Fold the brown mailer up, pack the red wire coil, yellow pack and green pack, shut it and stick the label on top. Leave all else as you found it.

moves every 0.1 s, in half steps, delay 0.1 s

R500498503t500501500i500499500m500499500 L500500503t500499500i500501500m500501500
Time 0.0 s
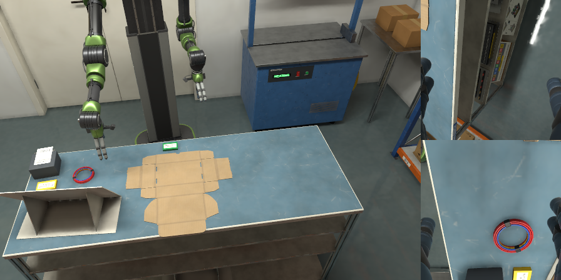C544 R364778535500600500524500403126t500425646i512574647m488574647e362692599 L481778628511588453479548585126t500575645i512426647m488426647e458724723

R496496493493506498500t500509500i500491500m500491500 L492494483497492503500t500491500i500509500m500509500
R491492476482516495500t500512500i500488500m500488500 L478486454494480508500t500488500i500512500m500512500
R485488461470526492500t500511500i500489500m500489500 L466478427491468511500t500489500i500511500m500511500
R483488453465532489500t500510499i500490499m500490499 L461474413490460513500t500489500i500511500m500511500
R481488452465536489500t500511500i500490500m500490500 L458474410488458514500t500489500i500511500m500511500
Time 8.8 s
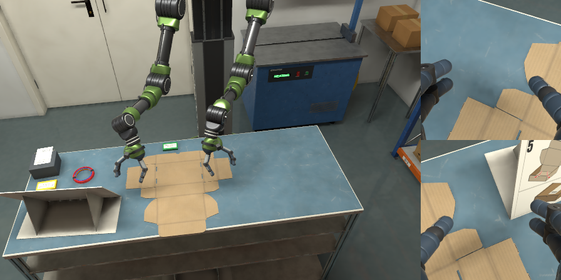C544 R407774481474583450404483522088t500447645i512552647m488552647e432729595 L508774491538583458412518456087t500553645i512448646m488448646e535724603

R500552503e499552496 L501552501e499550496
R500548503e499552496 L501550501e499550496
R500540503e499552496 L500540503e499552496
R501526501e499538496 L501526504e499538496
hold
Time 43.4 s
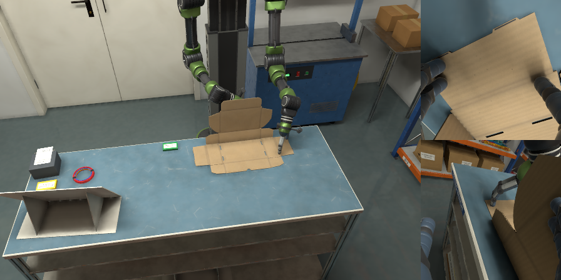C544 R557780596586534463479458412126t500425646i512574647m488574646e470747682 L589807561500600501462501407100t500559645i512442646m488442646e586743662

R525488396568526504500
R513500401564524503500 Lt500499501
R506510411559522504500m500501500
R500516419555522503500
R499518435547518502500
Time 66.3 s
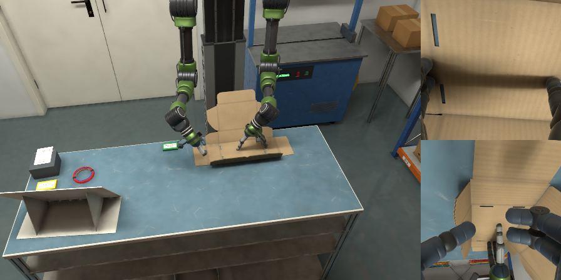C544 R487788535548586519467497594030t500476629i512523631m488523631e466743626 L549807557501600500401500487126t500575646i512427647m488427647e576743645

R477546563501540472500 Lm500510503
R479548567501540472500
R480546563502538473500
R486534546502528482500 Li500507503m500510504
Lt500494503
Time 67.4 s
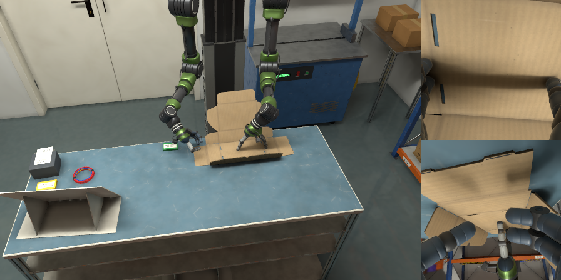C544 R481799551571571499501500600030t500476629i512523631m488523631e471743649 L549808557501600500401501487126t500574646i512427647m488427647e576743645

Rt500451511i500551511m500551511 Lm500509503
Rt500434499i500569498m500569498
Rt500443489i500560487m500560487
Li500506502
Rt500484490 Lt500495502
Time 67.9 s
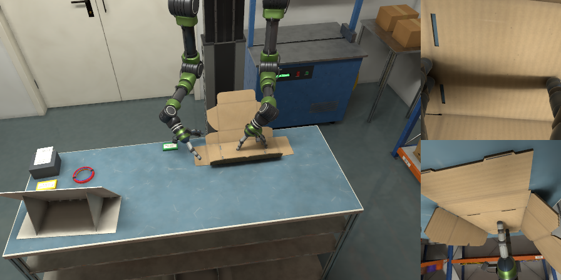C544 R481799551571571499501500600126t500407634i512594634m488594635e471743649 L549808557501600499401501487126t500574646i512427647m488427647e576743645

hold
hold
R508518500 Lt500496502i500505502m500508503
R518532502
R525546503
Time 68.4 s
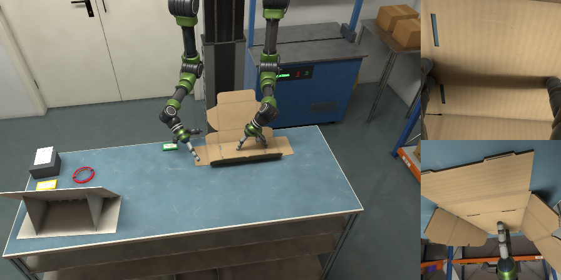C544 R482800552571571499501500600126t500398627i512602629m488602629e471743649 L549808557501600499401501487126t500575646i512427647m488427647e576743645

R528548506
R527538505
R525524503 Li500505501
R524514502
R523508500 Li500504501
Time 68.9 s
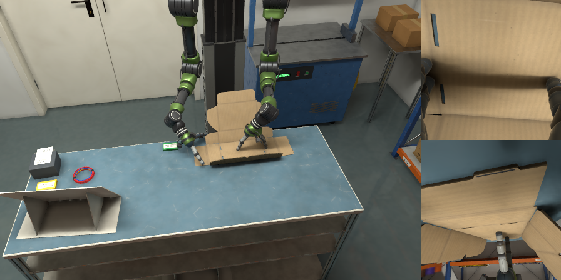C544 R487807553571571499501500600126t500398627i512602629m488602629e471743650 L549808557501600499401501487126t500575646i512427647m488427647e576743645

R524508502
R523508500 Lm500507503
R519506493 Lt500497501
R513504485
R509502478
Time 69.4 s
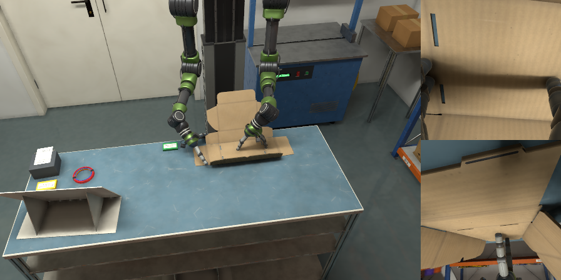C544 R491808553571571499501500600126t500398627i512602629m488603628e470743651 L549808557501600500401501487126t500574646i512427646m488426647e576743645

R508502476 Lm500507502
R508502473 Li500503502
R509500475500500500500
R510500482500494500500m500498501
R513498490500486500500
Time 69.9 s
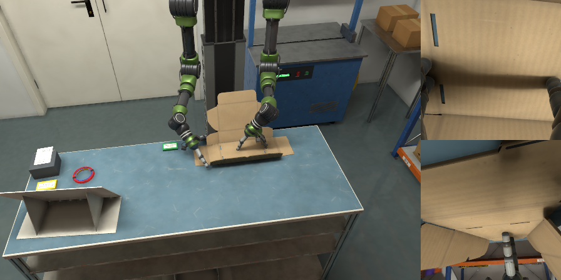C544 R492808548571571500500500600126t500398627i512602629m488603628e469743647 L549808557501600500401501487126t500575646i512426647m488426647e576743645

R516498496500480500500 Lt500498501
R517498498500478500500
R513500499500482500500
R509500497m500503498
Rt500499499
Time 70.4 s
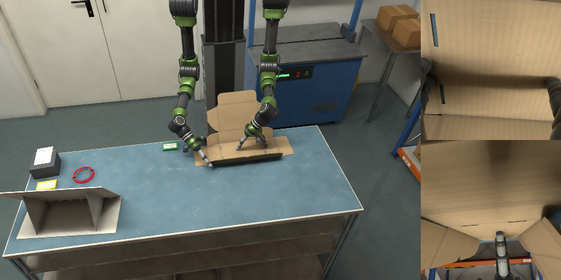C544 R494808548570571508489500599126t500398627i512602629m488600630e468744642 L549808557501600499401501486126t500575646i512426647m488426646e576743645

Rm500503497 Li500504501m500507503
hold
Rt500499499m500501499
R506498500t500499500i500490506m500501500 Lt500499501
R506496500t500500501i500487508
R507492502501498499500t500501500i500487508
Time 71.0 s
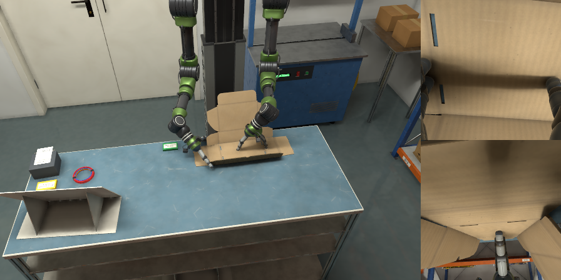C544 R494808548571570508488500599126t500396626i512600630m488602629e468744642 L549808557500600500401500486126t500574646i512426646m488426647e576743645

R507490502t500502501i500488508m500499500 Lt500499500
R507488502i500488509
R506488500i500489507m500500499
R507490499499498499500i500487506
R507492499500498497500i500486504
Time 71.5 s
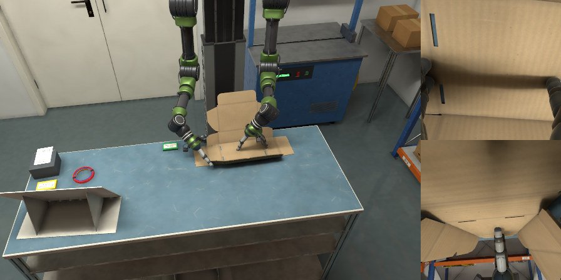C544 R495806548571570509488500599126t500399628i512581643m488600630e468744642 L549808557501600500401501485126t500574646i512426646m488426647e576743645

R510492499499498496500i500489502 Lt500499500
R510492499500498494500t500501500i500497501m500499500 Lt500500501
R510494499t500507505i500494503m500495504
R508494500502498496500t500513509i500488504m500490507 Lt500500501
R508496500t500516510i500480505m500487509
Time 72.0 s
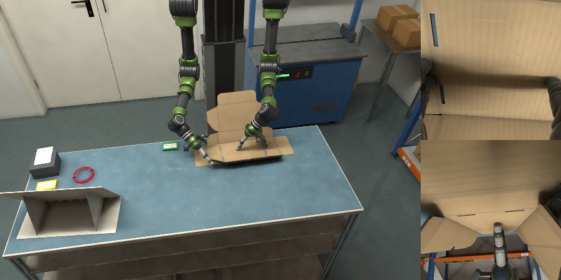C544 R496804548573567509488500599126t500402630i512570647m488598632e468744642 L549808557500600500401500485126t500575646i512426647m488426647e576743645

R508496500502498496500m500489507 Lt500500499
R514496500500498494500t500518509i500480500m500482508
R527494502502500490500t500515506i500484498m500484506
R540494504502500487500t500513505i500486498m500486505
R547494505502500484500t500524509i500479495m500476509 Lm500506502
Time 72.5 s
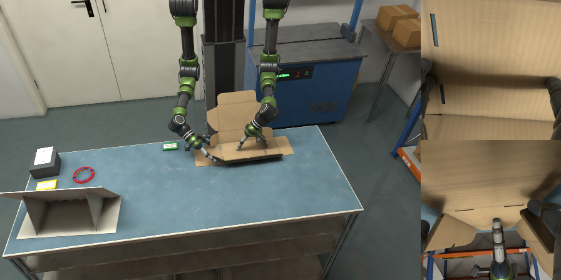C544 R498803549576565510487500599121t500423643i512547650m488577643e468744642 L549808557501600500401501485126t500575645i512426647m488426647e576743645

R552496505502500487500t500529506i500480495m500476506 Li500503501
R556498507502500490500t500527504i500495498m500476505
R561498508t500520500m500482501 Li500503502
R561498508t500513498m500488499 Lt500500501
R559498507500500497500t500509497i500504501m500492498
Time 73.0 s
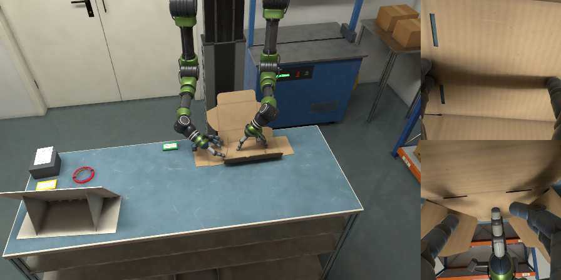C544 R508802550580558511487500599067t500455650i512530646m488549650e468744643 L549808557501600500401501485126t500575645i512426646m488426646e576743645

R559498507t500503497i500506501m500495498
R549500505t500499498i500509501m500498498
Rt500493499i500510501m500503499 Li500503501
R514500500t500492499i500509500m500506499
Rt500491500i500508500m500507500
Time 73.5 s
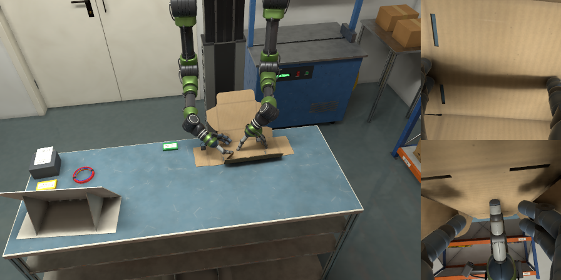C544 R519801551581557511487500599062t500462646i512540647m488541647e467744645 L549808557501600499401500486126t500575646i512426647m488426647e576743645

Rt500492500i500507500m500506500
Rt500494500
Rt500495499i500505499m500503499
hold
R486500497t500495501i500506500m500504500 Lt500500499i500503501
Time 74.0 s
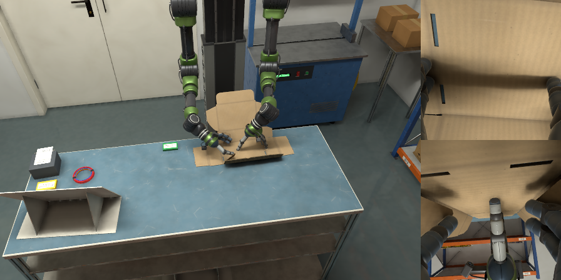C544 R519801551581557511487500599079t500452646i512547647m488548647e467744645 L549808557501600499401500486126t500575646i512426647m488426647e576743645

R459498492t500487502i500513501m500512501
R434494489t500479501i500520501m500521501
R420490486t500480499i500521499m500521499 Lm500505503
R415484487t500483498i500518498
R418478487t500488497i500514497 Lt500500501i500503501
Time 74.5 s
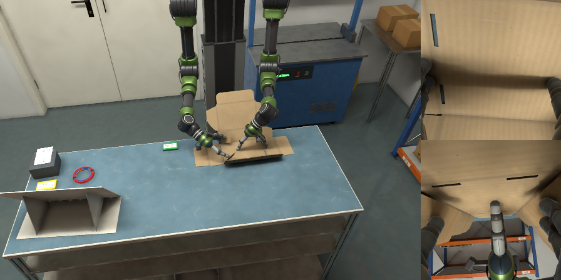C544 R511800550581557510487500599117t500432647i512565648m488568648e468744644 L549808557501600500401501485126t500575645i512426647m488426647e576743645

R424462487499498501500t500493498i500505499m500503499 L510508504
R434444489496492504500t500500499i500499500m500501500 L520478506m500506502
R452438490491482508500t500503501i500496501 L534450506500494506500
R472446497484472512500 L542430507500488508500i500501500m500502500
R489462500480464517500 L548426507503480511500i500498499m500497498
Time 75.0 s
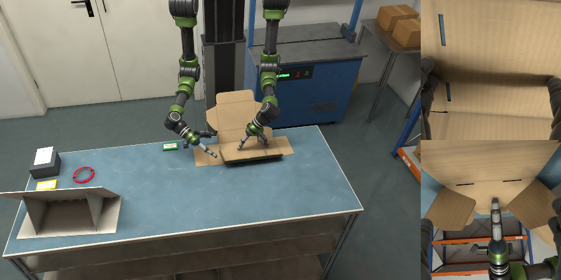C544 R496792548580559512484502599126t500423645i512575646m488574646e468744641 L551805557500600500401500485126t500576645i512428647m488431649e576743646

R497474503477462516500 L549436508504474513500m500495498
R504482502477460516500 L548452507504470516500m500495498
R506488500477460516500 L547464505504466516500
R507492499477460519500 L544476505504464516500i500499500
R507494502477460519500 L542480504504464516500
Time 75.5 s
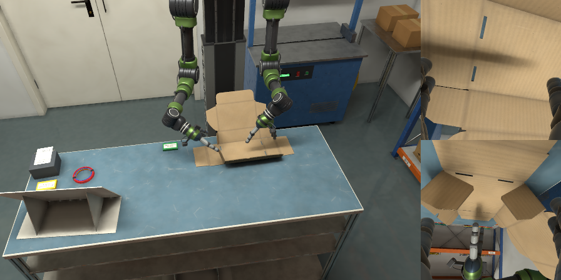C544 R494787548568570521458513590126t500425645i512574647m488574647e467744636 L561793559491600501406491468126t500575646i512427647m488427647e577744650

R508492503476460518500 L541484505504466516500
R508492503477460516500 L541486505504466516500
R511494503477460516500 L539490506505466514500
R510496502477460516500 L538492505505464514500
R511496503476460518500 L537492506507464516500
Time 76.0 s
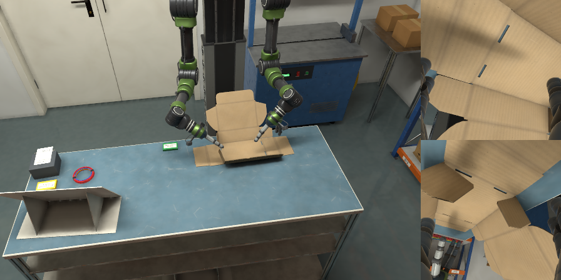C544 R495786548552582526433519572126t500425645i512574647m488574647e467743632 L569789559479598501418483445126t500575646i512426647m488426647e577744653

R510496502476460518500 L534494506507466516500
R511496503477460519500 L532496508507466516500
R511496503478460518500 L530500508507466516500
R513496505478460518500 L530502508508466517500
R513498505477460516500 L527504508510466516500
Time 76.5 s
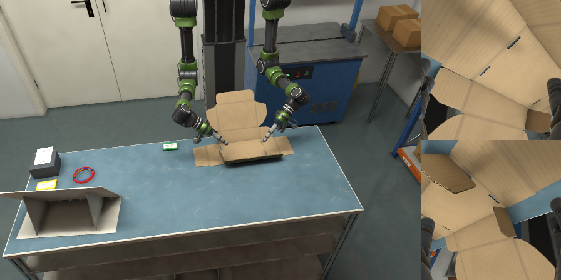C544 R497785548533591523414519547126t500425645i512574647m488574647e467743629 L576788560468595499436478426126t500575646i512426647m488426647e577744655

R513498505477460516500 L527504508510468516500
R513498505477460516500 L522506509511468517500
R515498505476460518500 L522508509511468517500
R517500506476460518500 L518510510511468517500
R521504508476460518500 L518512510511468517500
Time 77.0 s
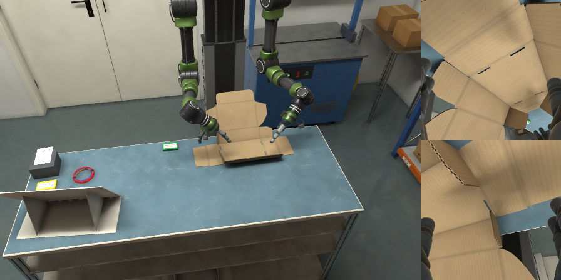C544 R499785548516598515402513518126t500425645i512574647m488574647e468743629 L581789561457590497458477412126t500575646i512426647m488426647e576744657

R524508508477460516500 L518512510511468517500
R537520509481466515500 L518514510512468519500
R555540511486474511500 L515514510512468519500
R561570511490484507500 L515516510512468519500
R548600510 L514518512512468519500
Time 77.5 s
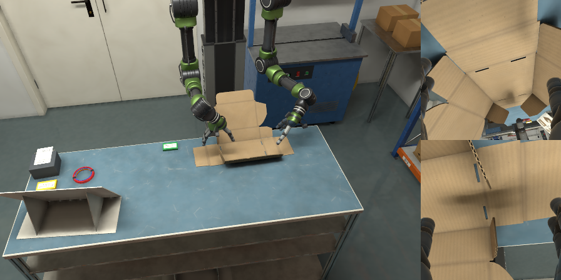C544 R505788549502600502400502491126t500425645i512574647m488574647e469743630 L584792563447585494482481404126t500575646i512426647m488426647e575744659

R527604508 L514518512512468519500
R510582504 L511518512512468519500
R503552503 L513516510512468519500
R500532500 L513516510512470519500
R499526501500500500500 L514516512512470519500
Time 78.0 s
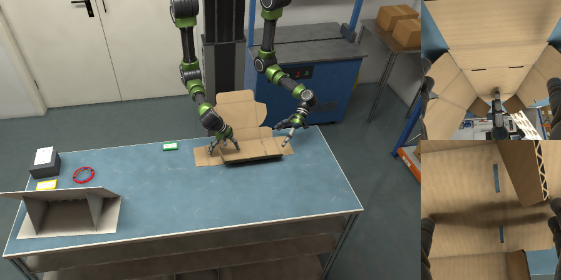C544 R512805550500600500401500487126t500425645i512574647m488574647e470743630 L587795564438578488506489401126t500575646i512426647m488426647e573744661

R499526501 L513518510512470519500
R499522501 L511514509511474514500
R497522503 L506510506507484510500
L501504501504492504500
Rt500501500m500498501
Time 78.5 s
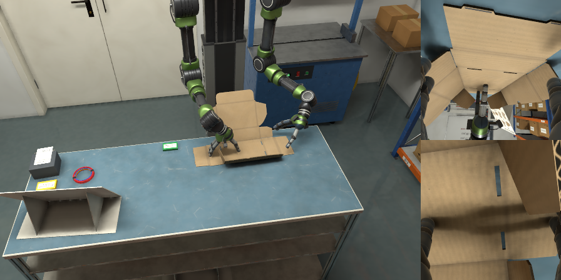C544 R512808550500600500401500487126t500424645i512575646m488575646e470743630 L589798566432571481525499403126t500575646i512426647m488426647e572743662

Ri500498501 L499500499
hold
Rm500497501
R497520503t500501501i500497501
L497500497
Rt500502501m500496502
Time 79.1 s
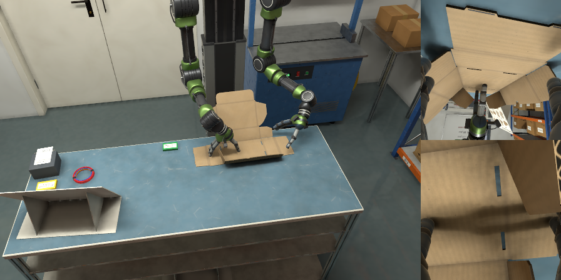C544 R512808550500600499401500487126t500424645i512575646m488575646e470743630 L589798566432571481527500404126t500575646i512426647m488426647e572743662

Ri500498501m500498501
Rt500506502i500495502m500496502
Rt500510504i500491503m500492503
hold
Rt500508503i500493503m500493503
Rt500506502m500494502
Lt500505498i500495498m500495498
Lt500514492i500486493m500485493
Lt500522485i500477486m500477486
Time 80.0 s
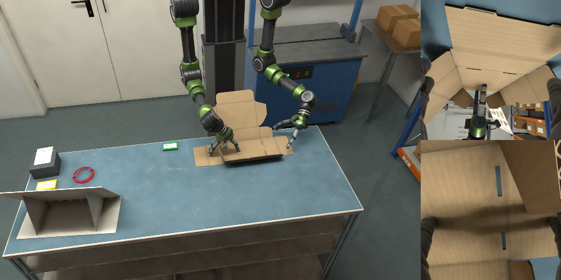C544 R512808550500600500401500487126t500425645i512575646m488576646e470743630 L589798566432571481527500404126t500576645i512425646m488426647e572743662

Lt500523483i500476484m500476484
hold
hold
Lm500497497
hold
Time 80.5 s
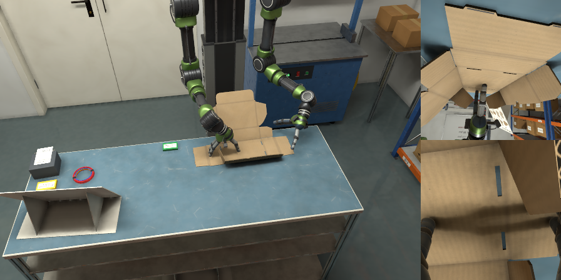C544 R512808550500600499401500487126t500425645i512575646m488575646e470743630 L589798566432571481527500404126t500602628i512399630m488399630e572743662

L499504499
Rt500505502i500495502m500495502 L492516500
Rt500504502m500496502 L483532502500498500500
Ri500496502 L474544505
Rt500503502 L473548506500496500500
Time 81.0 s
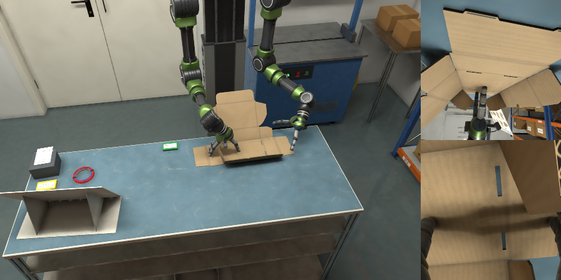C544 R512808550500600499401500487126t500425645i512575646m488576646e470743630 L588801566432571481527500404126t500602627i512398629m488398629e572743662

Rm500497501 L473538504
Rt500503501 L475524499
Ri500497501 L476512495
Ri500496501 L476508495
Rt500504502m500496502 L477508497
